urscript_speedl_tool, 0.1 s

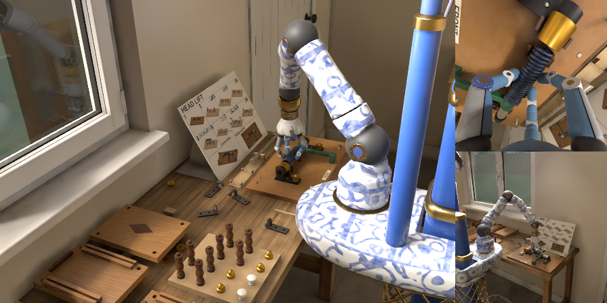R 183 833 1504, 1 100 1, -89 0 46, 29, tips 0 -31 147, 15 11 144, -15 11 144. Base. Camera 893, -2 47 88, 100 5 0

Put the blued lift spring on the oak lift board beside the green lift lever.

speedl(in_tool([0.000, 0.001, 0.026, 0.00, 0.00, 0.00]), a=5)
rq_move(230)
set_thumb([0.000, 0.000, 0.000])
set_index([0.000, 0.000, 0.000])
set_middle([0.000, 0.000, 0.000])
set_base([0.000, 0.000, 0.00])
